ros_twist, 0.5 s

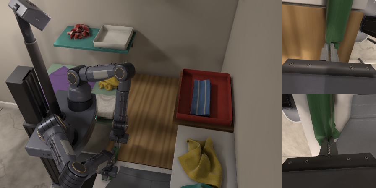R 308 -229 767, -10 1 -100, 99 -5 -10, 3. L 324 -5 766, -10 0 -99, -99 5 10, 4. Base. Camera 647 -918 2154, -13 70 -70, 99 16 -2

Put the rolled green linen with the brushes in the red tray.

right_twist: {linear: {x: -0.008, y: 0.001, z: 0.031}, angular: {x: -0.01, y: 0.01, z: 0.00}}
right_gripper: {position: 0.004}
left_twist: {linear: {x: -0.005, y: 0.001, z: 0.033}, angular: {x: 0.00, y: 0.00, z: 0.00}}
left_gripper: {position: 0.005}
cmd_vel: {linear: {x: 0.000, y: 0.000}, angular: {z: 0.000}}
